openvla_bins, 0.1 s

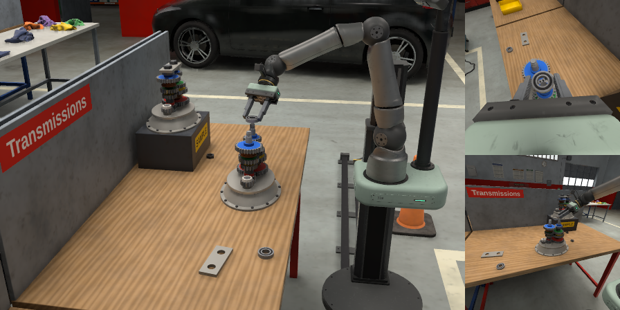R 70 -134 1820, -38 84 -38, -87 -18 46, 46. Camera 863, -2 -92 -39

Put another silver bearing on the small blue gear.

128 128 128 128 128 128 83
